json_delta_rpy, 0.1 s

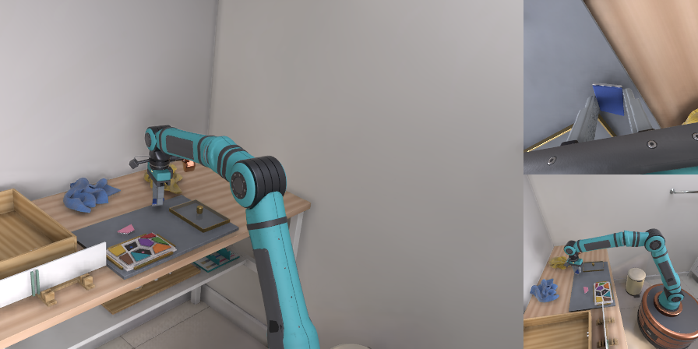R 901 73 51, 0 0 -100, 100 -5 0, 34. Base. Camera -672 705 916, 76 -51 -40, -51 -85 11

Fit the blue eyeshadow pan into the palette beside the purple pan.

{"arm": {"position": {"x": -18.8, "y": 14.9, "z": 2.5}, "rotation": {"roll": -0.1, "pitch": -0.2, "yaw": 2.3}, "grip": 0.30}}
